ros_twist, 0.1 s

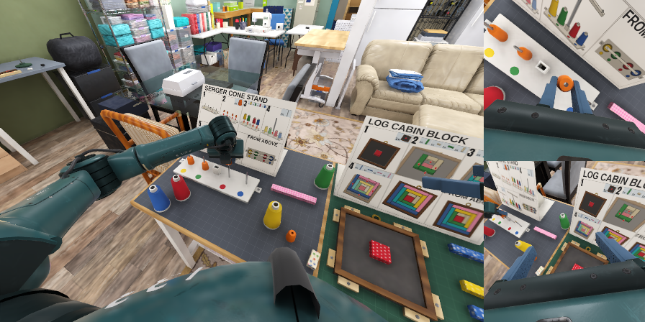R 396 -320 325, 69 32 -65, 43 -90 0, 110. L 565 164 113, 41 8 -91, 20 -98 0, 26. Base. Head 12 44. Camera 110 17 569, 70 15 -70, 21 -98 0

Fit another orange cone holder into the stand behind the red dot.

right_twist: {linear: {x: 0.000, y: 0.000, z: 0.000}, angular: {x: 0.00, y: 0.00, z: 0.00}}
right_gripper: {position: 0.110}
left_twist: {linear: {x: -0.012, y: 0.008, z: -0.041}, angular: {x: 0.00, y: 0.00, z: 0.00}}
left_gripper: {position: 0.017}
cmd_vel: {linear: {x: 0.000, y: 0.000}, angular: {z: 0.00}}
head: {pan: 0.00, tilt: 0.00}
